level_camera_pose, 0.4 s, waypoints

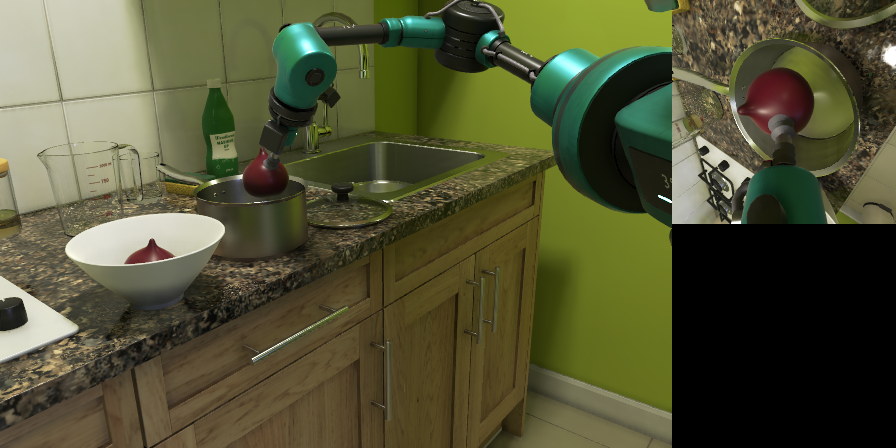R -106 197 876, -35 85 40, 83 48 -27, 0. Camera 323, -1 32 95, 100 3 0
R474549469465585540583548473000

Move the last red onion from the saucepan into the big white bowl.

R468538452453583530586550497000
